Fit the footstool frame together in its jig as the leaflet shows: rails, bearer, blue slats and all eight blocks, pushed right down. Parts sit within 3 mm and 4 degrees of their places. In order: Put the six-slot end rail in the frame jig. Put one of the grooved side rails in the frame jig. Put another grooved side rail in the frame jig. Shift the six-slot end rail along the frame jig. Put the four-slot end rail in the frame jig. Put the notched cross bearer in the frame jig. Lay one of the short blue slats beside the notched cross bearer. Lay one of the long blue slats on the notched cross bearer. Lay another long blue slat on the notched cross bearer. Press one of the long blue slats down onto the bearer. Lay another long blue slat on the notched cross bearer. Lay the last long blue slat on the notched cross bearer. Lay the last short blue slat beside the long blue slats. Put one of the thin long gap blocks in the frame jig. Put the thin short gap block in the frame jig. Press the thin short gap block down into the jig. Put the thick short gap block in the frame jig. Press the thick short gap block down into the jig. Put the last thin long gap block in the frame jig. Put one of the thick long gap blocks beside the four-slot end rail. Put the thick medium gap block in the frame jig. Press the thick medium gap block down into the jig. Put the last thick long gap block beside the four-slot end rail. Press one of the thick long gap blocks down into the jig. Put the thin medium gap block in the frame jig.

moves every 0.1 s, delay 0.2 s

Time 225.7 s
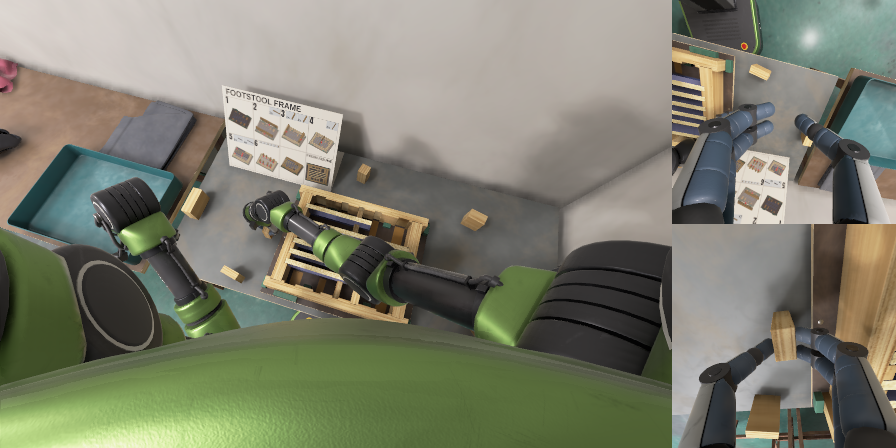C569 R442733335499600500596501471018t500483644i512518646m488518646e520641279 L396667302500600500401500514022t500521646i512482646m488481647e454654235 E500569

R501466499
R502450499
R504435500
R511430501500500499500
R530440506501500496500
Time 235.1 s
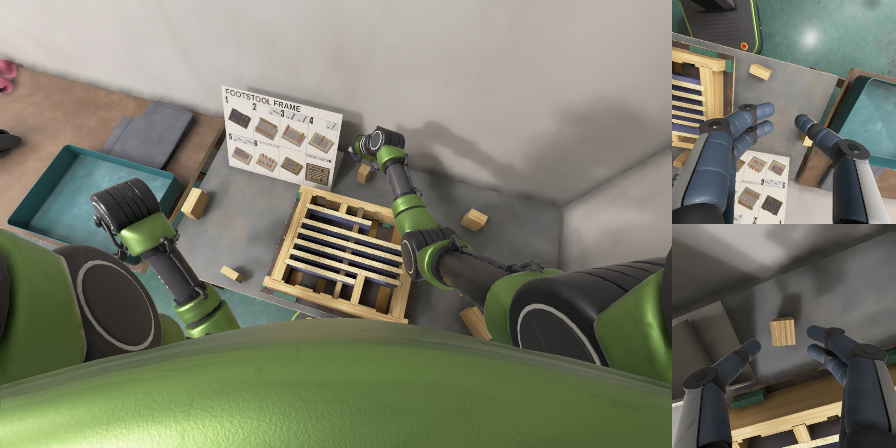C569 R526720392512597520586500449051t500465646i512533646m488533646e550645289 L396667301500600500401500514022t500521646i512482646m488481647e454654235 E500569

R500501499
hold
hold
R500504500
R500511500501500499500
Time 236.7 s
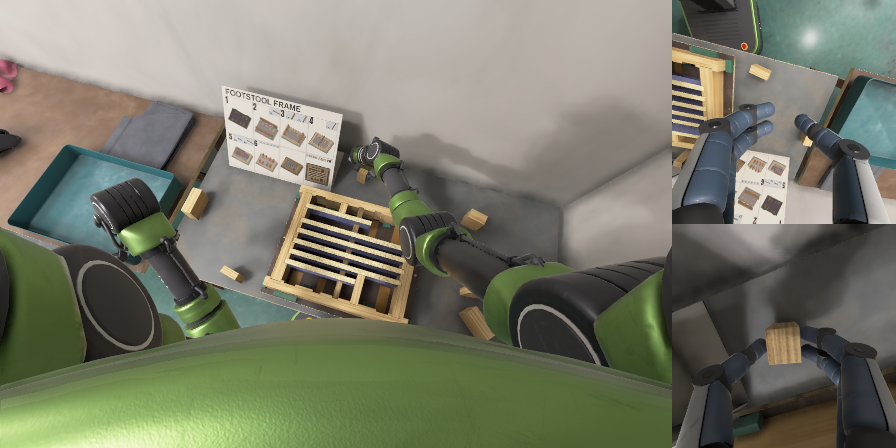C569 R526734393513597522586500449034t500474646i512525647m488525646e548641296 L396667301500600500401500514022t500521646i512482646m488481647e454654235 E500569

Rt500523491i500482494m500484495
Rt500524490i500481493m500481494
Ri500480493
Rm500480493
hold
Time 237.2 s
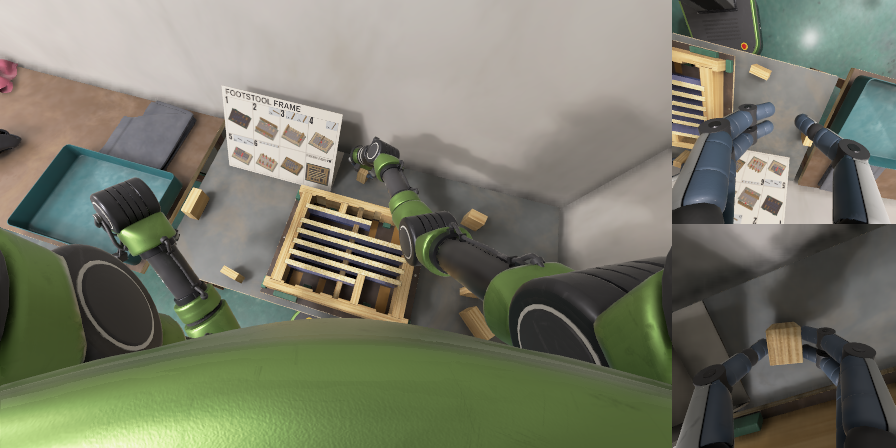C569 R526734393513597522586500449030t500477644i512524647m488524646e548641296 L396667301500600500401500514022t500521646i512482646m488481647e454654235 E500569

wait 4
R500498499
hold
hold
R500499499
hold
hold
R500492499
R500483499
R500464499
R500447498
R498431496500499500500
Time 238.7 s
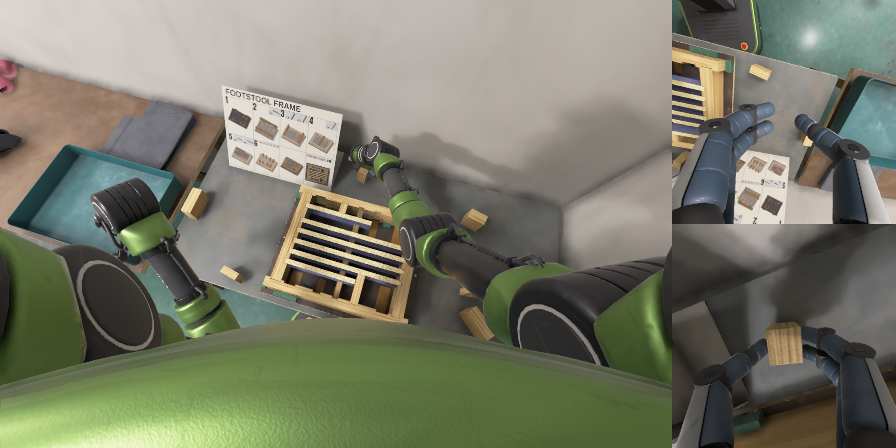C569 R526732393513597522586500449030t500477644i512524647m488524646e548642294 L396667301500600500401500514022t500521646i512482646m488481647e454654235 E500569

R492427491500498499500
R475439477500496497500
R458458463501494494500
R443477452501492492500t500522492i500479493
R437488447502490491500
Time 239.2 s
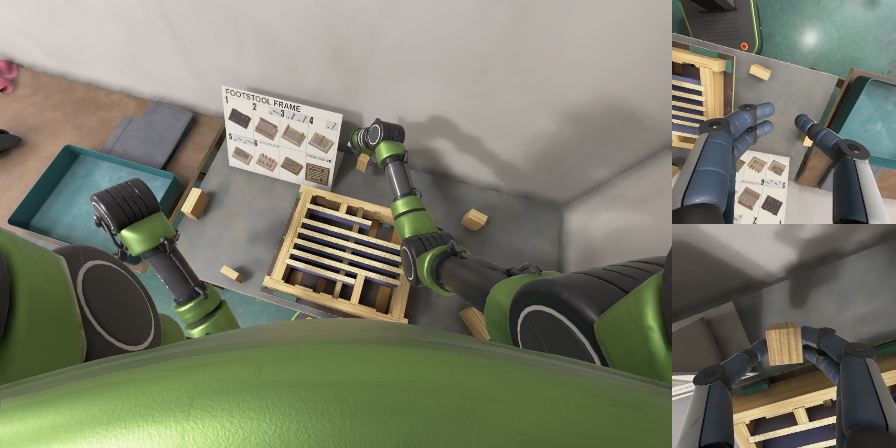C569 R523708391513596523587500451030t500477644i512524647m488524646e549647285 L396667301500600500401500514022t500521646i512482646m488481647e454654235 E500569

R434496445502490491500
R435501445503490491500
R437508447503490492500
R443514451503491493500
R458520463502493495500
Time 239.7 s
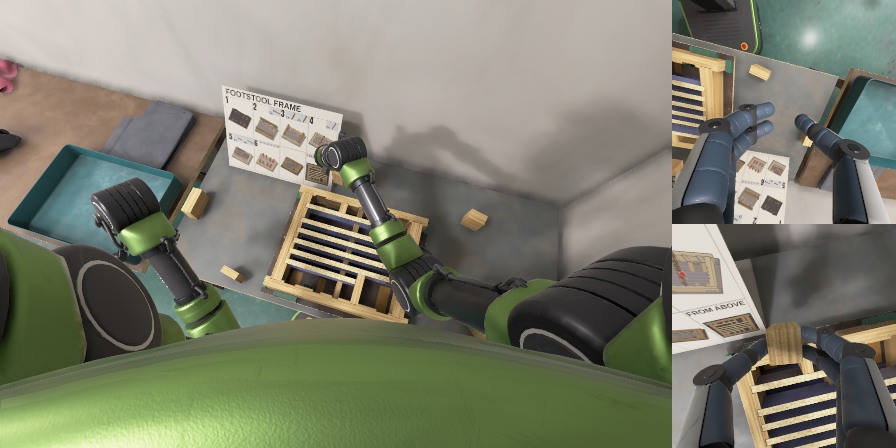C569 R500703371521594528592490462030t500477644i512524647m488524646e544651273 L396667302500600500401500514022t500521646i512482646m488481647e454654235 E500569

R475522477
R489516490
R497509496500499500500
hold
hold
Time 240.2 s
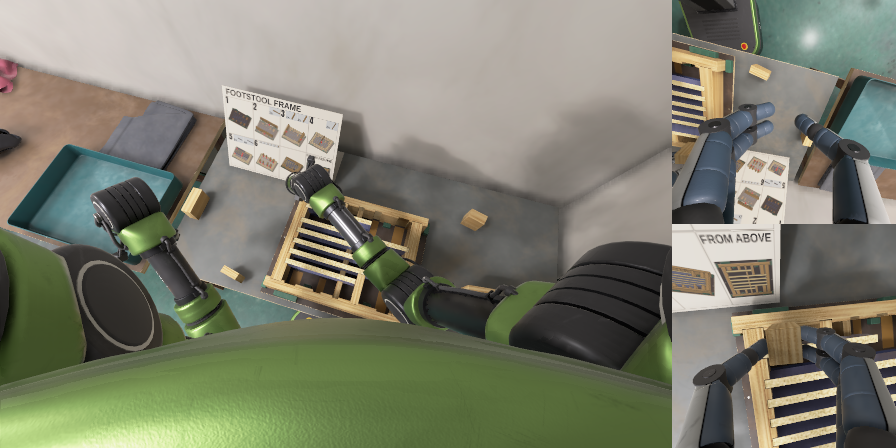C569 R484710358526591532594485469030t500477644i512524647m488524646e541651268 L396667302500600500401500514022t500521646i512482646m488481647e454654236 E500569

hold
hold
R501504498503499499500
R501508498506498498500
R501511497
R501510498
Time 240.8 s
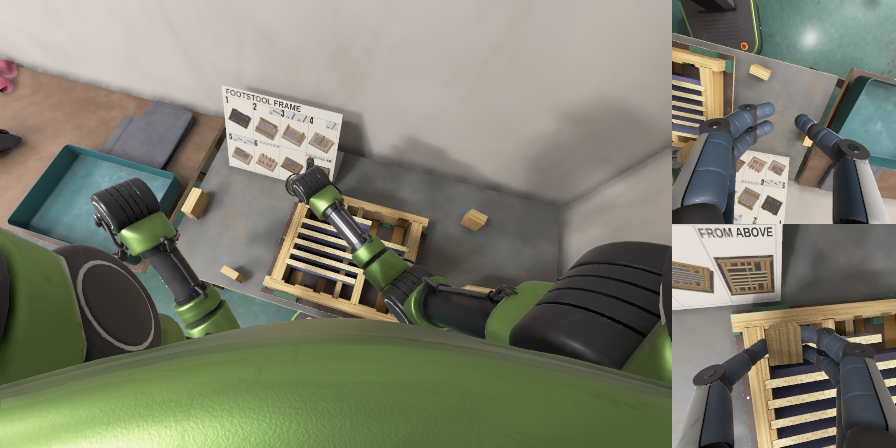C569 R484711358525591533594485470030t500477644i512524647m488524646e541651268 L396667302500600500401500514022t500521646i512482646m488481647e454654236 E500569

R501507497
R500504497501500500500
R500501496
R500500497499500500500
R501499502493500502500
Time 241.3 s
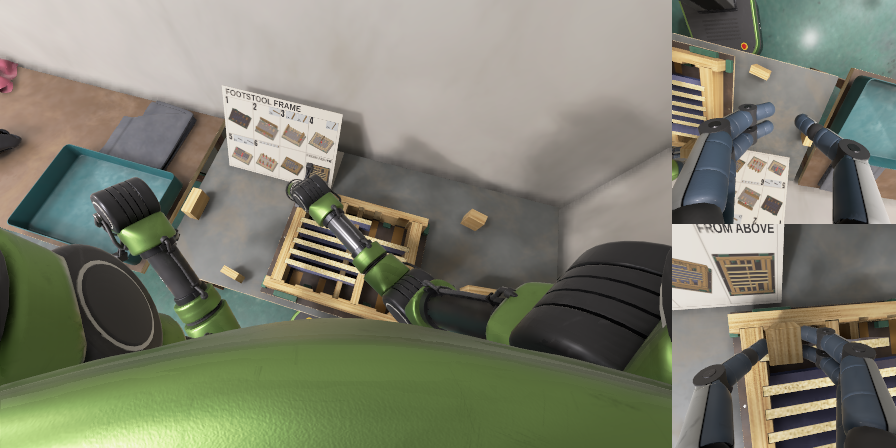C569 R484714357526589538594485471030t500477644i512524647m488524646e542652266 L396667302500600500401500514022t500521646i512482646m488481647e454654236 E500569

R503500507487500504500
R502500508487500504500
R501500506
R499500503
R499501502499500501500
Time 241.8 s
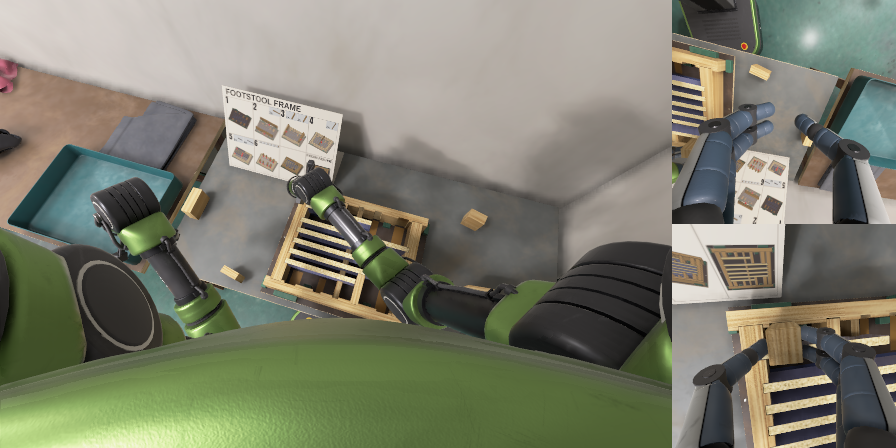C569 R484715358524593529595484472030t500477644i512524647m488524646e540651270 L396667302500600500401500514022t500521646i512482646m488481647e454654236 E500569

R501501501501500504500
R504500499502500507500
R507501497503500510500t500521493i500479492m500480493
R509502497503500510500
R507502497503500508500
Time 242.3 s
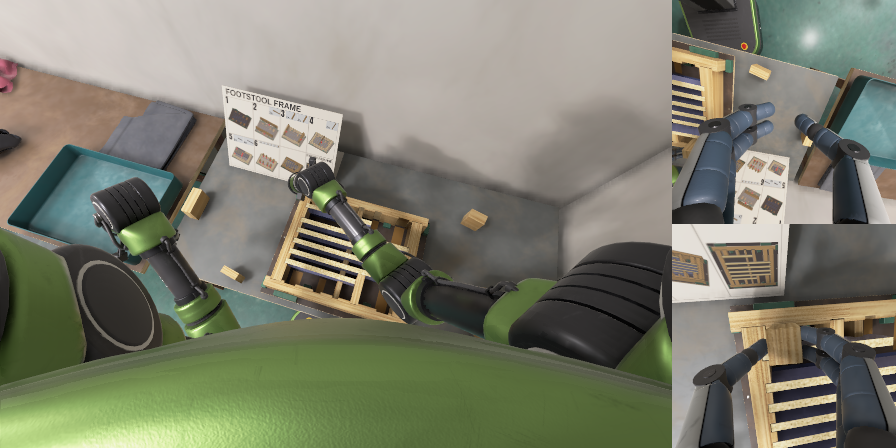C569 R484715359521594526595487473030t500477645i512524646m488524646e541650271 L396667302500600500401500514022t500521646i512482646m488481647e454654235 E500569

hold
R502501498
hold
hold
hold
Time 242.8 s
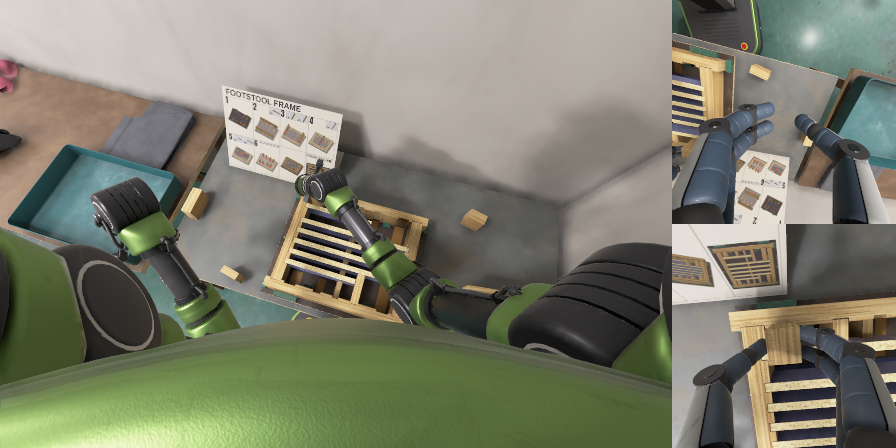C569 R485716359511595529596497472030t500476645i512523646m488523646e545652267 L396667302500600500401500514022t500521646i512482646m488481647e454654236 E500569

hold
hold
R502500500
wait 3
R502506499502500501500
R503514499504500502500
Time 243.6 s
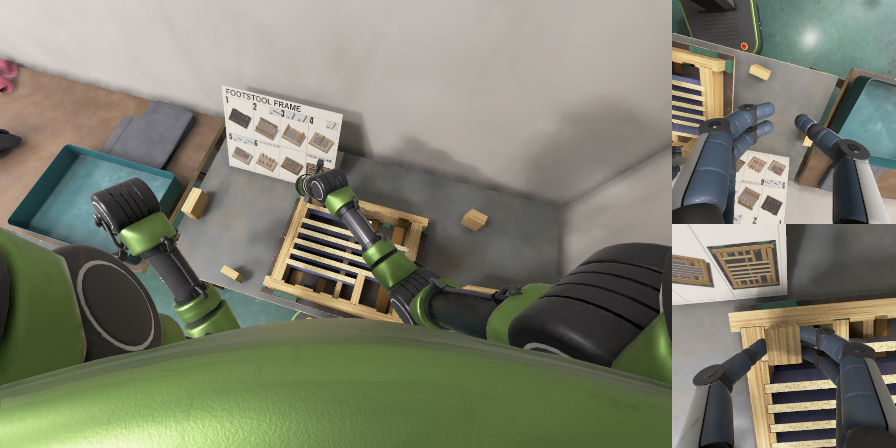C569 R486716359511595529596497472030t500476645i512523646m488523646e545652267 L396667302500600500401500514022t500521646i512482646m488481647e454654236 E500569

R503520499
R502522499
R502523499
R501522499
R501516499
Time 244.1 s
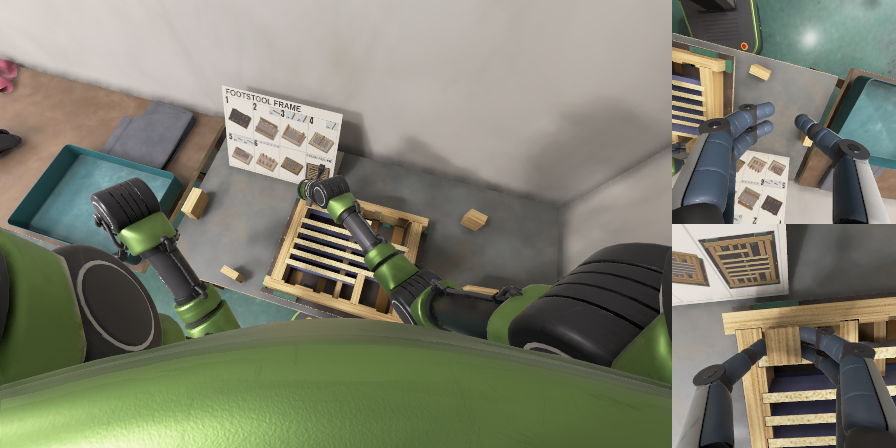C569 R486722359509594532596500472030t500476645i512523646m488523646e545652266 L396667302500600500401500514022t500521646i512482646m488481647e454654236 E500569

R501509499t500517494i500485495m500486496
Rt500506499i500495499m500495499
Rt500499500i500501500m500501500
Rt500498500i500502500m500502500
Rt500497500i500503500m500503500
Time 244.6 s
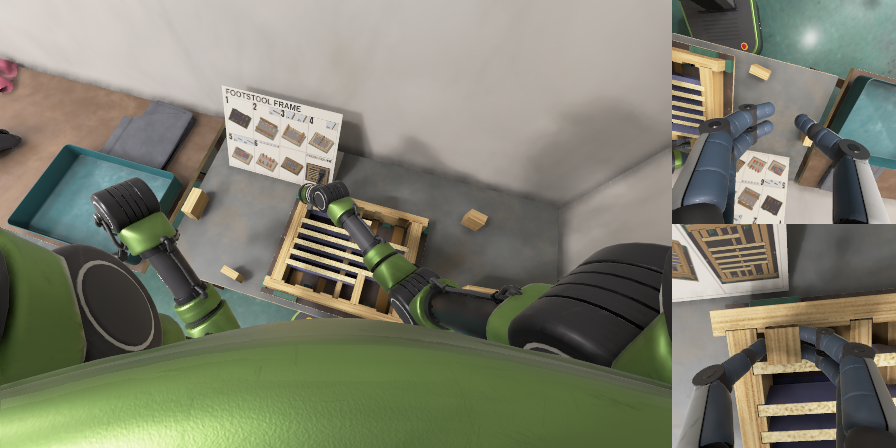C569 R486727359509594532596500472031t500475645i512523646m488523646e545652267 L396667302500600500401500514022t500521646i512482646m488481647e454654236 E500569

Rt500497500i500503500m500503500
Rt500497500m500502500
Rt500496500
R501498499
R500487499t500495501
R502476499
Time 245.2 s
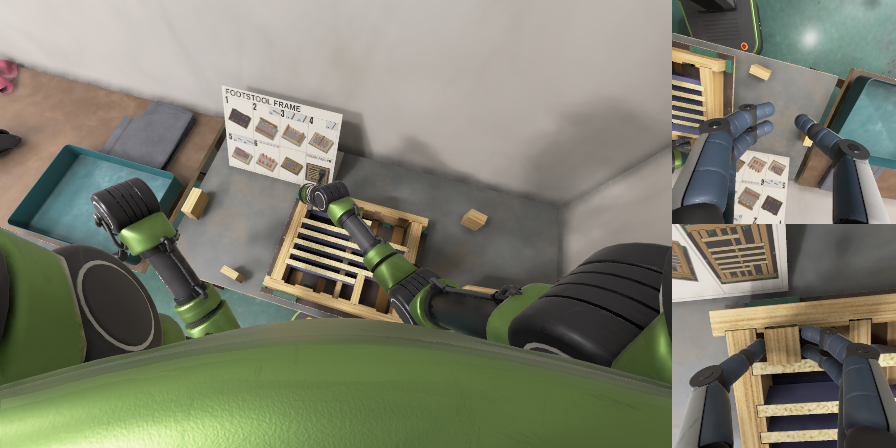C569 R486727359509594532596500472037t500473645i512527647m488527646e545652267 L396667302500600500401500514022t500521646i512482646m488481647e454654236 E500569

R514476496
R526486493t500501500i500501500m500501500
R526504492t500501500
R517517495
R507520498i500501500m500501501
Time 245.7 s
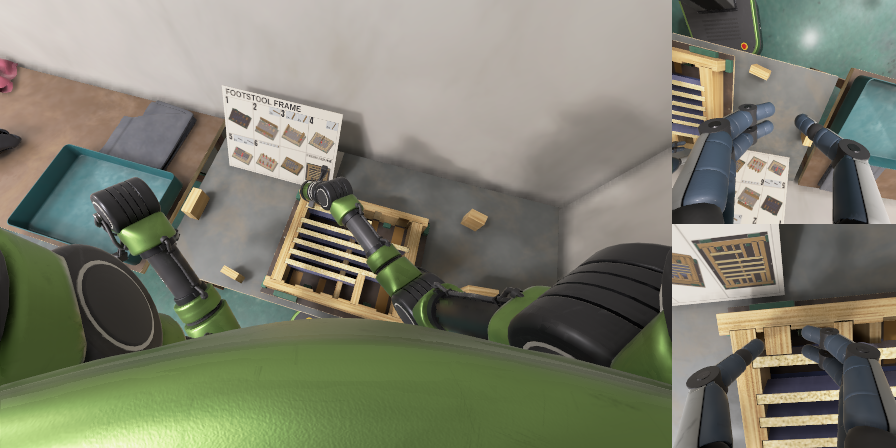C569 R489721358509594532596500472041t500469645i512528647m488527646e548653264 L396667302500600500401500514022t500521646i512482646m488481647e454654235 E500569

R502516499
hold
hold
R501504498
Rt500498501
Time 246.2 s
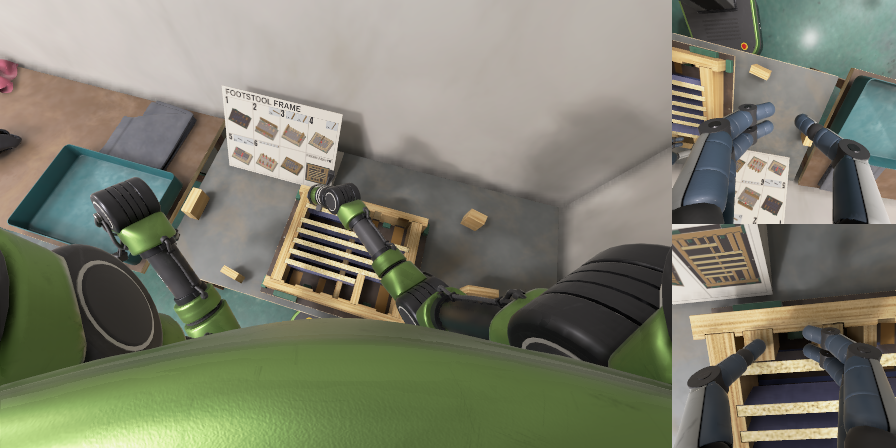C569 R493726357509594533596500472041t500471645i512529647m488529647e549653263 L396667302500600500401500514022t500521646i512482646m488481647e454654236 E500569

hold
hold
R501495498t500501500i500498499m500497499
R502485499t500505499i500496499m500495499
R509469500499502499500t500506499i500495499m500495499
R519455503499504500500t500499501i500500501m500501501
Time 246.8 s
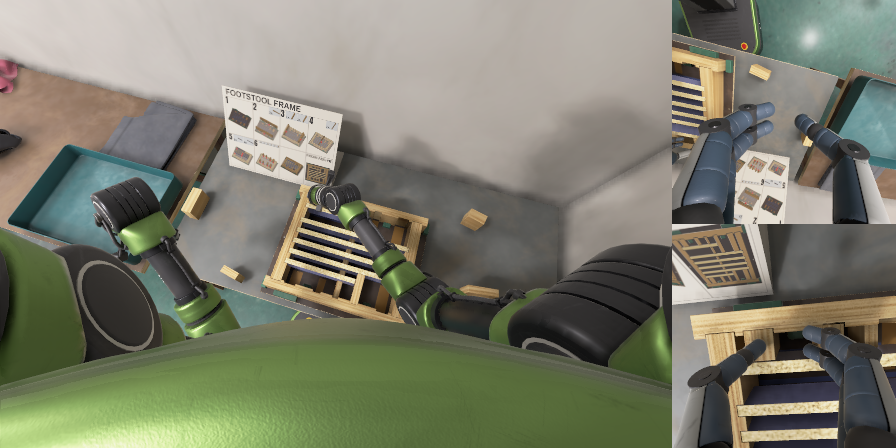C569 R493726357509594533596501472040t500471645i512528646m488528647e549653263 L396667302500600500401500514022t500521646i512482646m488481647e454654236 E500569

R540459504498509500500m500502501
R559469506497513501500
R573483505496517501500i500501500m500501500
R579491503496519502500
R581495500496519502500
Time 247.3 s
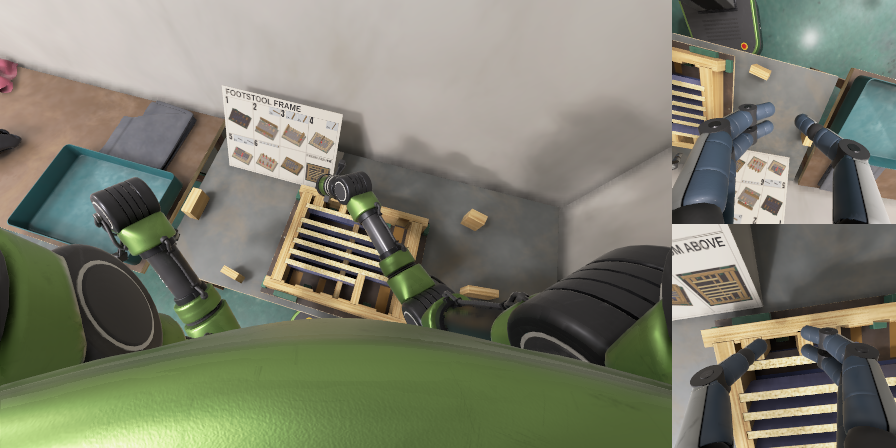C569 R503713359511595530594500465038t500472646i512527647m488527647e552654259 L396667302500600500401500514022t500521646i512482646m488481647e454654236 E500569

R582498495496519502500
R582498490497520502500
R581500485497520502500
R579500480497520502500
R578500476497520502500
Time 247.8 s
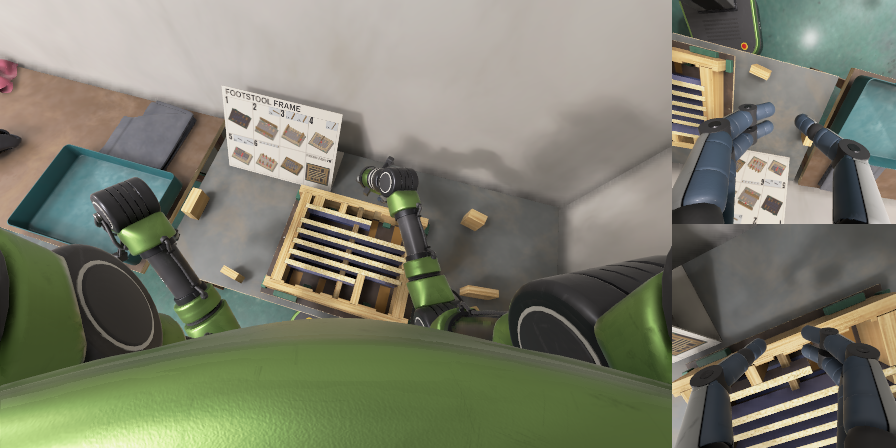C569 R535711359514597521582501442039t500472646i512527647m488527647e556655252 L396667302500600500401500514022t500521646i512482646m488481647e454654236 E500569

R576501470496521503500
R575500466497521503500
R572501460497521503500
R569500456497521503500
R566501451497522503500
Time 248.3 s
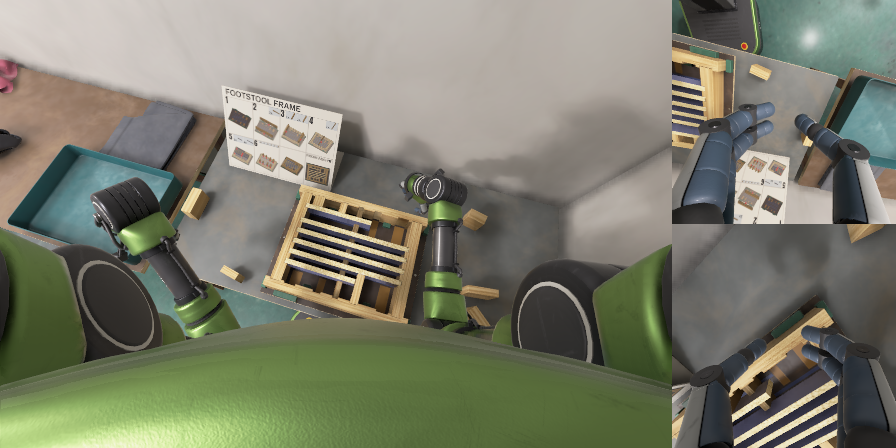C569 R563711351514598513565501424039t500472646i512527647m488527647e556655244 L396667302500600500401500514022t500521646i512482646m488481647e453654236 E500569

R562500447497522504500
R558501442498523504500
R553501438498523504500
R548501433498523504500
R543501430498523504500
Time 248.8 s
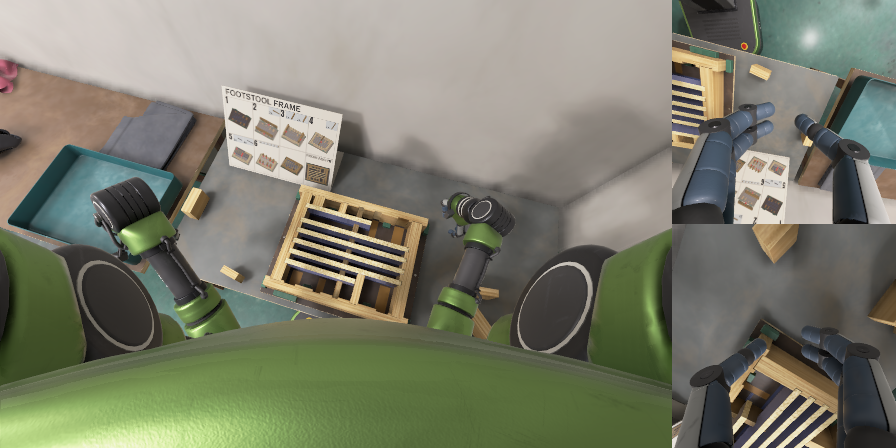C569 R592711331510599505537501407039t500472646i512527647m488527647e550654237 L396667302500600500401500514022t500521646i512482646m488481647e453654236 E500569

R537503427498524505500
R530507426499524505500
R522515427499523505500
R515522432500521504500
R509526450499516503500
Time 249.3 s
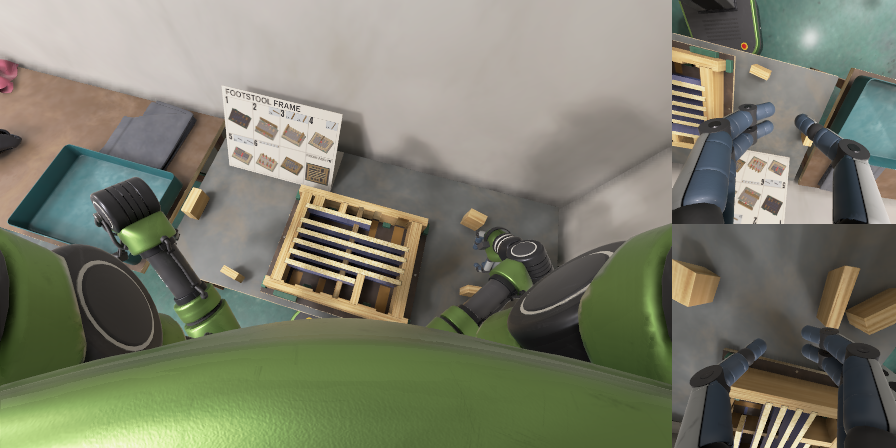C569 R609712304504600501506501400039t500472646i512527647m488527647e538652235 L396667302500600500401500514022t500521646i512482646m488481647e453654236 E500569

R504526468499510502500
R502519485
hold
hold
hold
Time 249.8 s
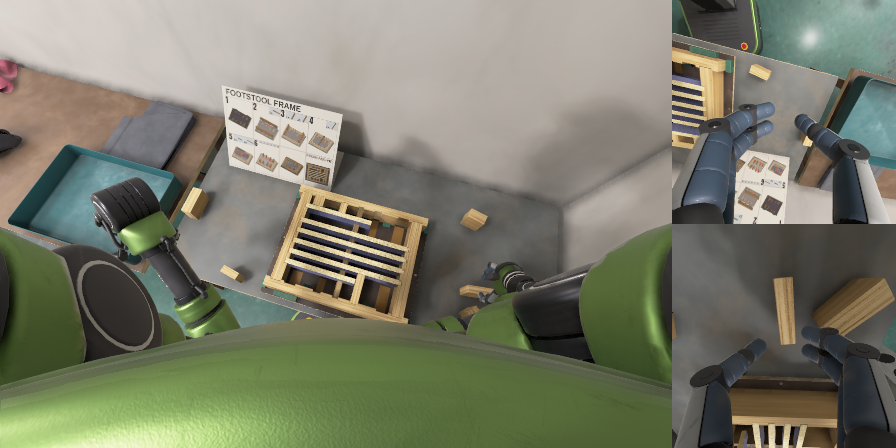C569 R613721286499600501485501401039t500472646i512527647m488527647e531651239 L396667302500600500401500514022t500521646i512482646m488481647e454654236 E500569

hold
hold
hold
R499500499
hold
R499500500
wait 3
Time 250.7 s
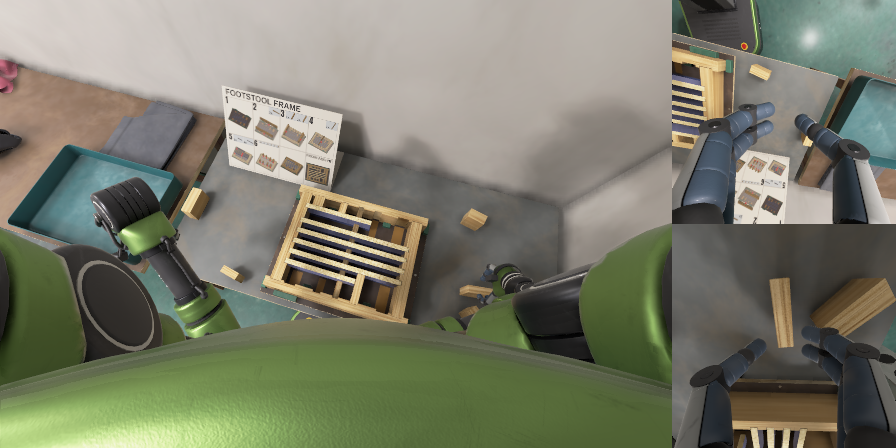C569 R613722285500600500485500401039t500472646i512527647m488527647e531651239 L396667302500600500401500514022t500521646i512482646m488481647e453654236 E500569

R500505499
R499511499
R499521499
R499527499t500505500i500496500m500495500
R499527499t500506500i500495500m500494500
R500522499t500506500i500495500m500494500
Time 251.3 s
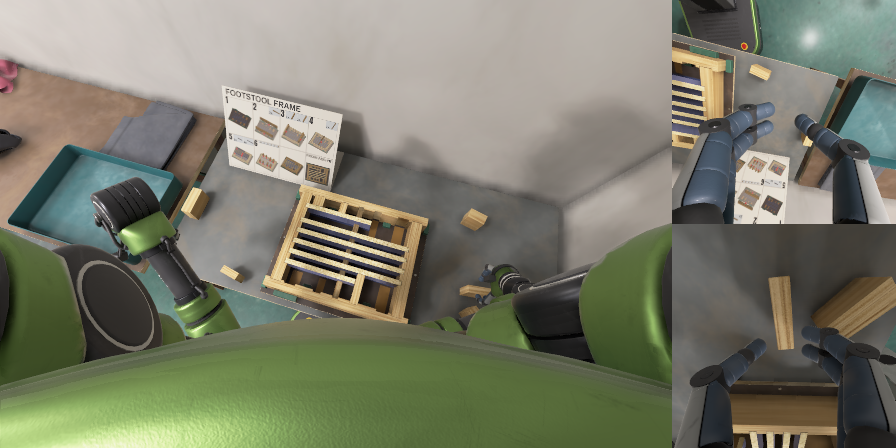C569 R613725285500600500485500401039t500472646i512527647m488527647e531651239 L396667302500600500401500514022t500521646i512482646m488481647e453654236 E500569

R500514499t500506500i500495500m500494500
Rt500506500i500495500m500494500
Rt500506500i500495500m500494500
Rt500501500i500495500m500499500
Rt500503499i500499500m500497499
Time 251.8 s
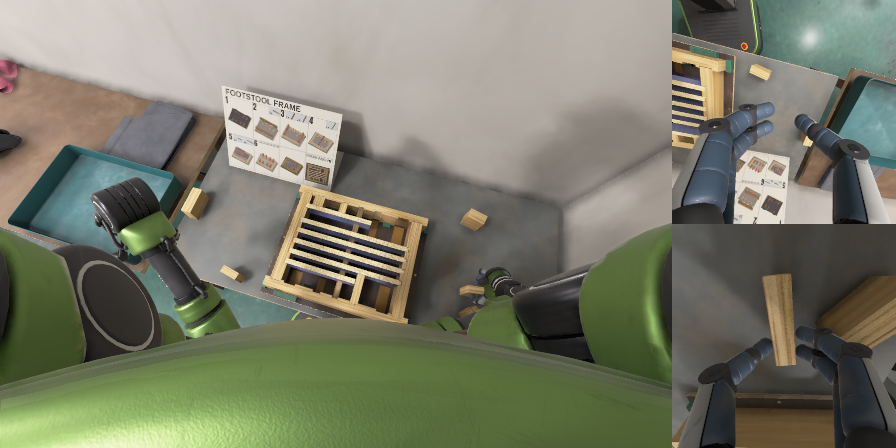C569 R612733285500600500485500401023t500480646i512520647m488519647e533651240 L396667302500600500401500514022t500521646i512482646m488481647e453654236 E500569

Rt500512495i500493497m500491496
Rt500521491i500487495m500484494
Rt500526487i500482492m500480491
Rt500524488m500480492
Rt500523489i500482493m500479492
Ri500481493
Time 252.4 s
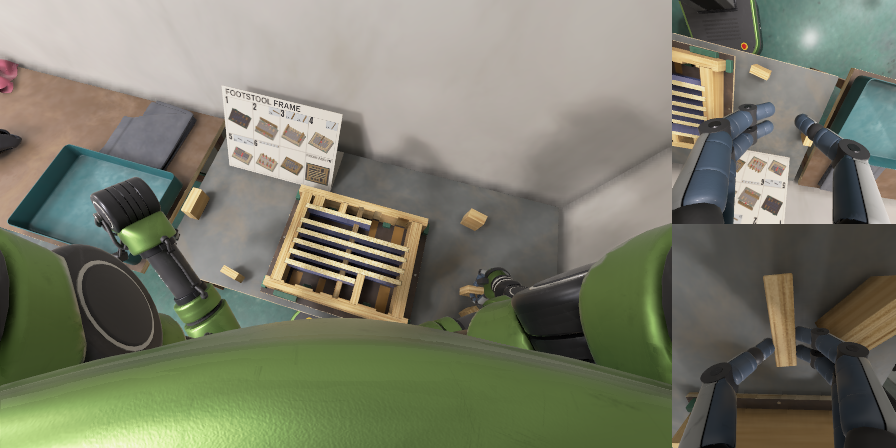C569 R612733285500600500485500401018t500483645i512518646m488518647e533651240 L396667302500600500401500514022t500521646i512482646m488481647e453654236 E500569

hold
hold
R500491500
R500480500
R500460500
R500443500
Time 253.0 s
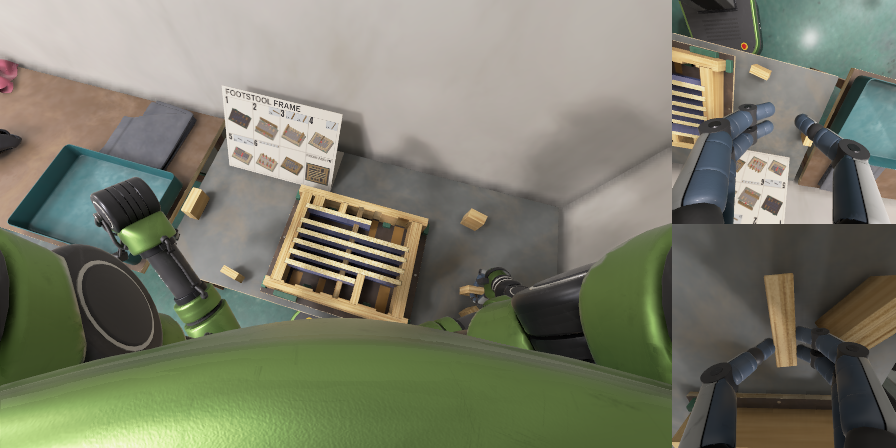C569 R612732285500600500485500401018t500483645i512518646m488518647e532651240 L396667302500600500401500514022t500521646i512482646m488481647e453654236 E500569

R498431505499497500500
R494430513499493500500
R485445531497485499500
R476463548496477498500
R466480559496471498500
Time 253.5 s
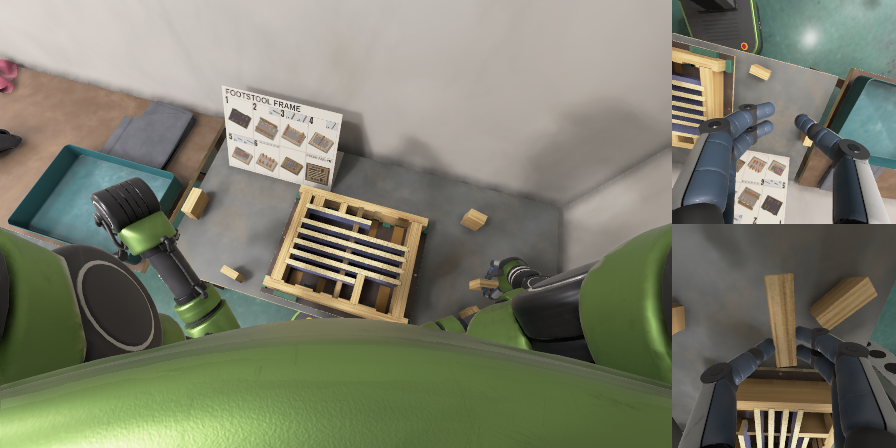C569 R612709288500600500489500401018t500483645i512518646m488518647e530650238 L396667302500600500401500514022t500521646i512482646m488481647e453654236 E500569

R458489562496468498500
R451495560496468498500
R445498557496468497500
R440499552497468497500
R436500547498468496500
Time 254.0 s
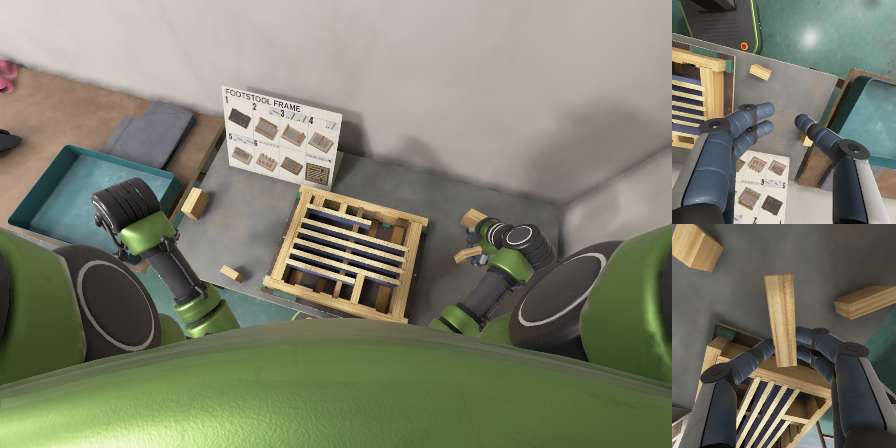C569 R597702310505600494528493404018t500483645i512518646m488518647e541652232 L396667302500600500401500514022t500521646i512482646m488481647e453654236 E500569

R432500540498468496500
R429500535498468496500
R425500529499468497500
R423501524499469497500
R422503518499469496500
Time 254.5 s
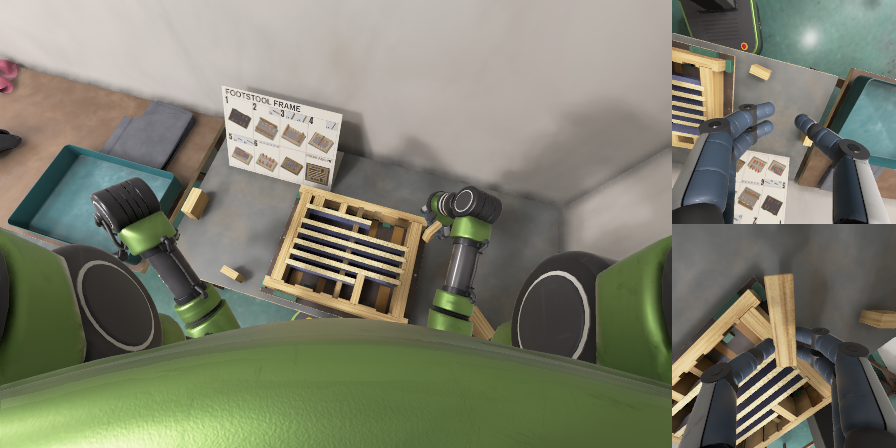C569 R574702326514599493562486423018t500483645i512518646m488518647e553653234 L396667302500600500401500514022t500521646i512482646m488481647e453654236 E500569

R421505512500469496500
R423510506500470496500
R429514501500473497500t500522490i500480491m500479491
R447519498500480498500
R467521498500488499500
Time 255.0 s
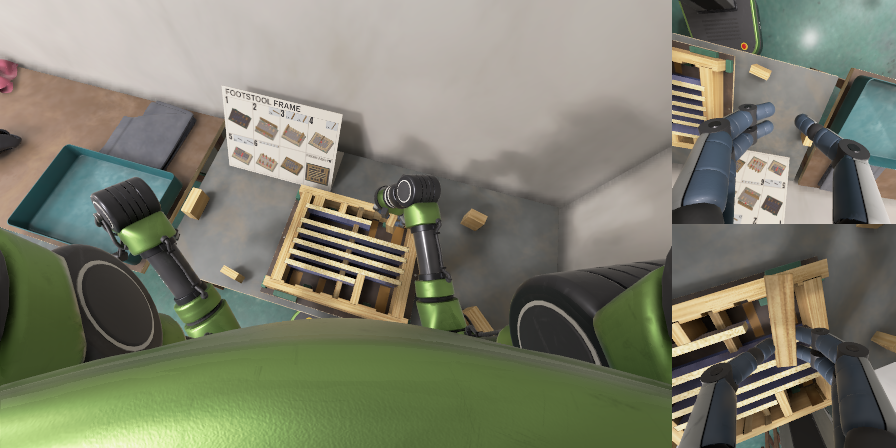C569 R540703333523597501589479458018t500483645i512518646m488518647e558654240 L396667302500600500401500514022t500521646i512482646m488481647e453654236 E500569

R485517498
hold
hold
hold
hold
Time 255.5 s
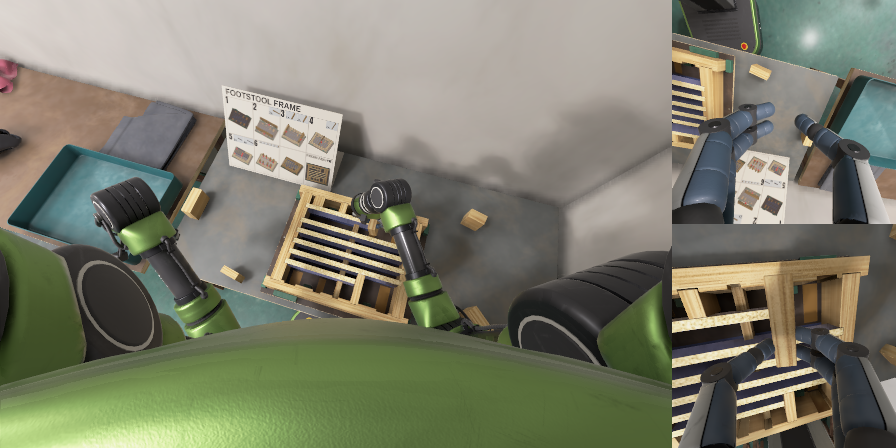C569 R529710333524597504593478471018t500483645i512518646m488518647e559655244 L396667302500600500401500514022t500521646i512482646m488481647e454654236 E500569

hold
R501503499
R501506500
R501509500
R500508500
R500506499
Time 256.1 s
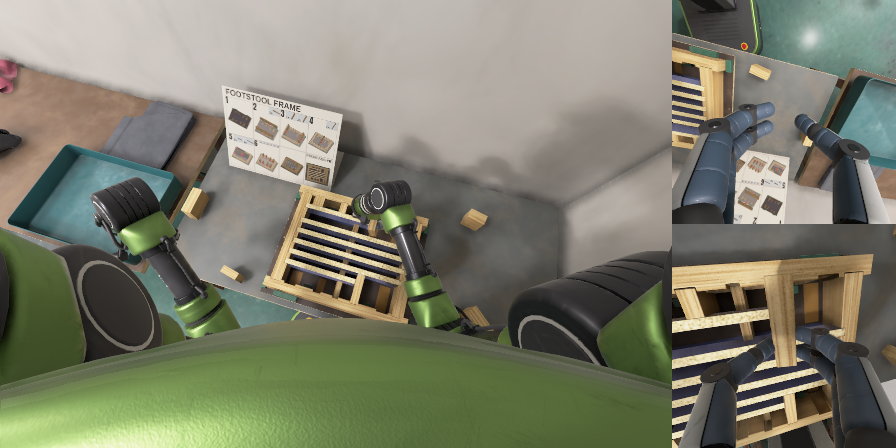C569 R529711333524597504593478471018t500483645i512518646m488518647e559655244 L396667302500600500401500514022t500521646i512482646m488481647e454654236 E500569

R500503497
R500501496
R499500496499499501500
R500501500495499502500
R502502505490500503500
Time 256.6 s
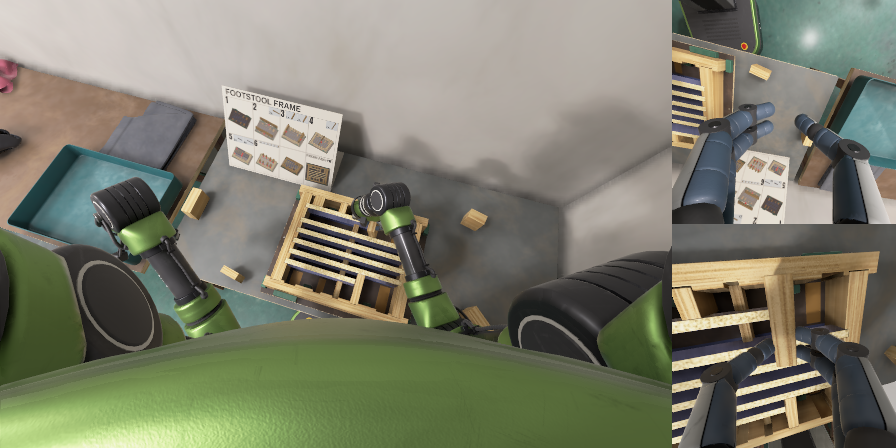C569 R529713332524597504593478471018t500483645i512518646m488518647e559655243 L396667302500600500401500514022t500521646i512482646m488481647e454654236 E500569

R502501506490500503500
R500500505
R499499503
R498499501500500501500t500521491m500478491
R501499499502500505500
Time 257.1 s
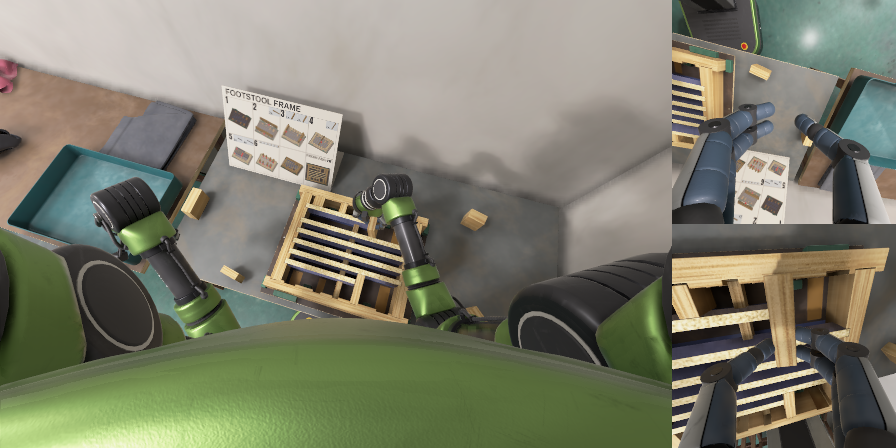C569 R529714334521598494594478474018t500483645i512518646m488518647e557655249 L396667302500600500401500514022t500521646i512482646m488481647e454654235 E500569

R506500498503500510500
R511501497505500514500
R512502496505500515500
R509502497504500511500
R505501497
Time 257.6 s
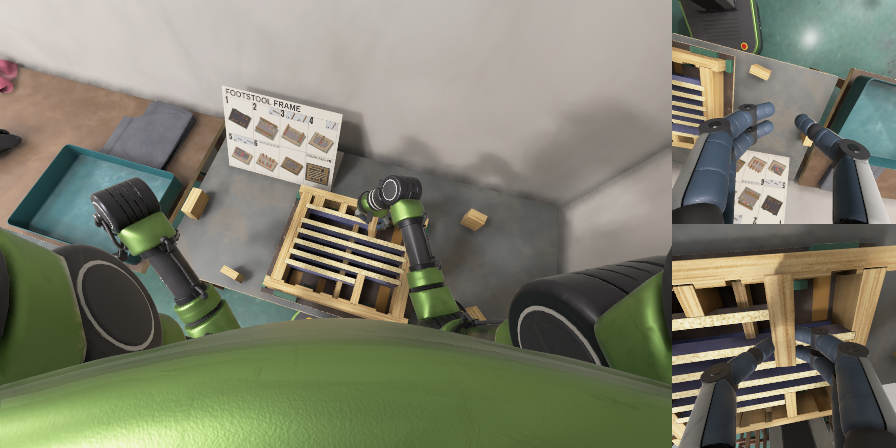C569 R531714334511599497596489473018t500483645i512518646m488517647e557655247 L396667302500600500401500514022t500521646i512482646m488481647e454654236 E500569

hold
hold
hold
hold
R501499499
hold
